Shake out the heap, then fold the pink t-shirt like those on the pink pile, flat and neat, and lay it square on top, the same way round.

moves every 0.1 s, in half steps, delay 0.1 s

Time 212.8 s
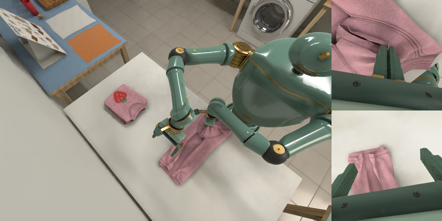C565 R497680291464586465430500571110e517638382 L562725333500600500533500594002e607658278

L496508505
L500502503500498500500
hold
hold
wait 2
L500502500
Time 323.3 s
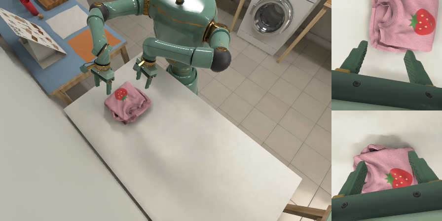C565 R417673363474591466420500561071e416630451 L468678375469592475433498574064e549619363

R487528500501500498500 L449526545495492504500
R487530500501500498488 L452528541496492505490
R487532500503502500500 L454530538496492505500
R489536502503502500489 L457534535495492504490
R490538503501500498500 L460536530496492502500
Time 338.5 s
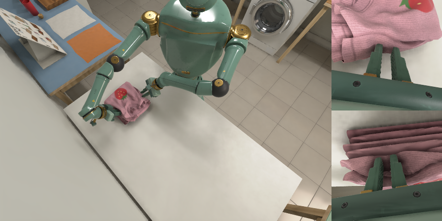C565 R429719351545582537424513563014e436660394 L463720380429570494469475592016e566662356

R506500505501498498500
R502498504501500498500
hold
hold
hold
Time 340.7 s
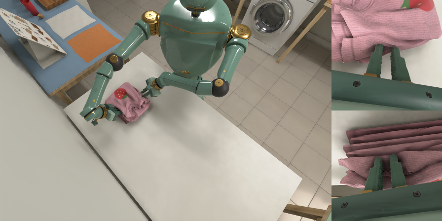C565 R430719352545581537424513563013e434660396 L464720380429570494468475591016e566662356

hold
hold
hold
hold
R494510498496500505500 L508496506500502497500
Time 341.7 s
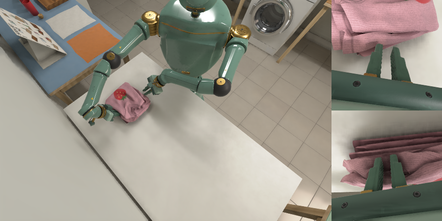C565 R425717348536589528422512562014e428655401 L469716383432574495466474590016e568655354

R484460478472502517500 L522464501506492492500
R491460486475502517500 L517466498506492492500
R494460491477502518500 L512466494504492491500
R499460494480502517500 L512468491503492490500
R502458497481502518500 L508468489500490490500
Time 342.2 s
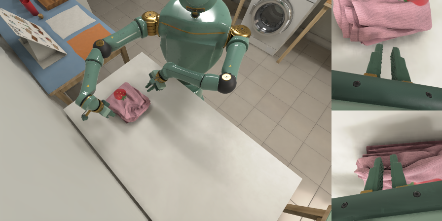C565 R422707343521598506421513560014e417647412 L474706382439579494457473586016e569646353

R506456499480502517500 L507468488500490490500
R508458503480502517500 L505468486502490491500
R511458506481502518500 L504466485502492491500
R515454506481502518500 L500468483502492491500
R517456510482500517500 L497468480502490491500
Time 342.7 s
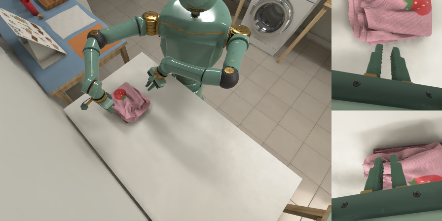C565 R424696344505599489421511560014e413643421 L475698379446583490448476582016e569640354

R516464512485500514500 L496474482502492491500
R514474511488500509500 L495482486500496493500
R510486507494500505500 L498490493500498497500
hold
hold
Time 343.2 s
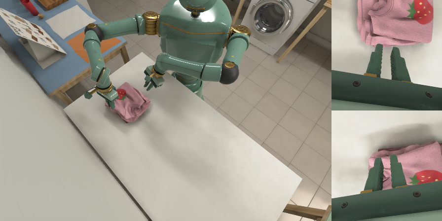C565 R428688346494597476420509559014e410640427 L474693375452587488442479579016e567635356

hold
hold
R509504502503500500505 L502502491506498502504
R518510503506500499516 L504504481513498502500
R525516503510498500500 L507510470521500506500e530528483
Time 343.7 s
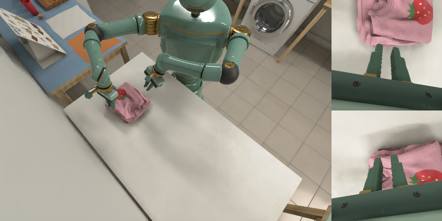C565 R428688346494597477420509559019e410640427 L474693374451587489442477578020e568635356

R529522504511498498510 L507514468527498507500e537542480
R531526505511498498500 L505518466530498510500
R529530504511498498511 L503520470530498510504
R524532505513498500500 L497522473528498509500
R521532506513496500510 L495524476530498507500
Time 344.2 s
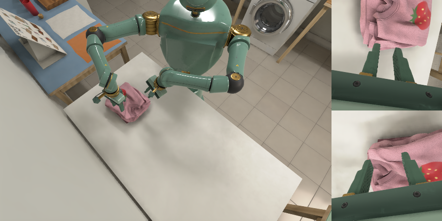C565 R436696347495599488419503558051e413642420 L476698365445583511443453568024e577650351

R515534506511496498500 L493526482530498507500
R511538506511498498500 L491526486528498509500
R505540504 L487530490528500506500
R503542502503500500500 L488534493526502505505
R499546502 L485538496525504503500
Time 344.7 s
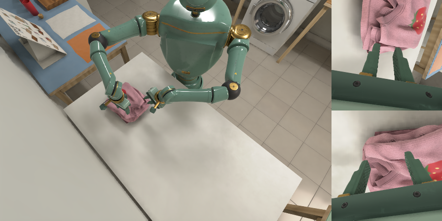C565 R439706348496600497418499557061e415646416 L473706361440573532446433551024e577665352

R500548503500500500504 L484540498526504502500
R502542501 L486534499522504501497
R502530501 L489524502514504501500
R500516503500500500496 L496512502
hold
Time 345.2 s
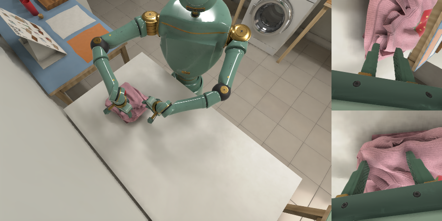C565 R439717348496600497418498557065e415651415 L469714361440564548449423540026e570673357

hold
hold
hold
hold
R500500500498500499504
hold
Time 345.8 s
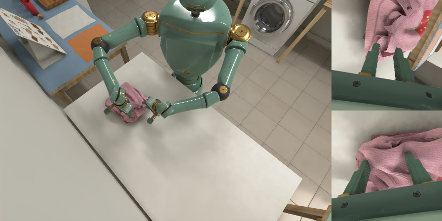C565 R439717348496600497418499557065e415651415 L469715360440565547449424540026e571673356

R502502501500500500496
hold
hold
R500500500
R500502500
hold
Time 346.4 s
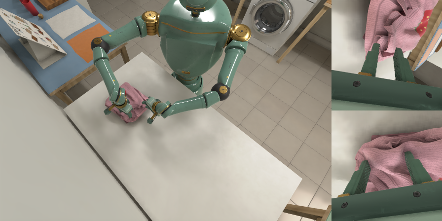C565 R439718348496600497418499557061e415651415 L469715360440565547449424540026e571673356

R500500503500500500504
R500500503
R500502500
R500502500500500500496
hold
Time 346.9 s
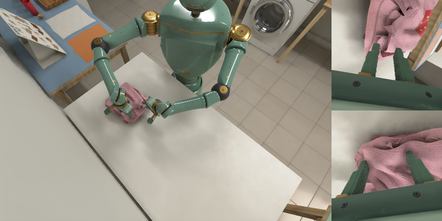C565 R439718348496600497418498557065e415651415 L470715360440565547449424540026e571673356

hold
R502502501
hold
hold
hold
R500500500500500500504 L498502503
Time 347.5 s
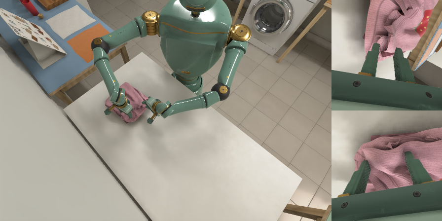C565 R439719348496600497418498557061e415651415 L469715361440565547449424540026e571673356

L494504505
R502500501498500499496 L490506507
L488506509502500501500
R499500502500500500500 L488504513
L489502512
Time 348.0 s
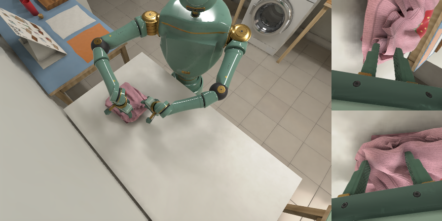C565 R439719348496600497418499557061e415652415 L467716363440564548450423539026e568674358

L489502512
L488502513
L486502515
R502500501500500500504 L488500513
L490500510
